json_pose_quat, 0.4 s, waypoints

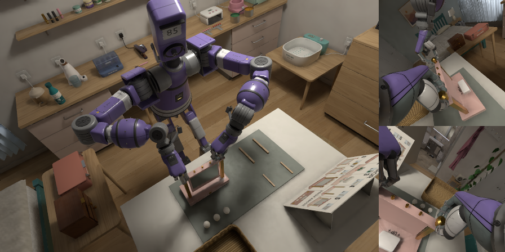R 473 -252 246, 0 0 -100, 99 -14 0, 19, tips 14 30 124, 23 64 125, 6 64 124, -10 43 55. L 490 -62 246, 0 0 -100, 2 100 0, 19, tips 15 -29 124, 24 -62 125, 6 -64 125, -10 -43 56. Base. Camera 935 -371 1087, -60 26 -75, 55 82 -15
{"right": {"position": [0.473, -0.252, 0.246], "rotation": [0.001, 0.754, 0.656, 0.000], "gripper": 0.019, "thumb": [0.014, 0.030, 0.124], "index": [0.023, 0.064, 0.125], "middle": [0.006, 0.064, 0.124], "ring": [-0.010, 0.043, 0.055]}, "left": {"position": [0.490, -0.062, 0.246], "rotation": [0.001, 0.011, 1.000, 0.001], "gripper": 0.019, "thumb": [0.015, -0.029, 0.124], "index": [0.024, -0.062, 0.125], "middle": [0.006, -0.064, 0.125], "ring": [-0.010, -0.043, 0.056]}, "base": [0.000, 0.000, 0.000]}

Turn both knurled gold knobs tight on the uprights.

{"right": {"position": [0.474, -0.252, 0.247], "rotation": [0.001, 0.945, 0.328, -0.001], "gripper": 0.004, "thumb": [0.019, 0.057, 0.114], "index": [0.022, 0.050, 0.120], "middle": [0.006, 0.051, 0.118], "ring": [-0.010, 0.043, 0.056]}, "left": {"position": [0.489, -0.062, 0.247], "rotation": [0.000, 0.384, 0.924, 0.001], "gripper": 0.004, "thumb": [0.015, -0.046, 0.119], "index": [0.022, -0.053, 0.122], "middle": [0.006, -0.056, 0.122]}}
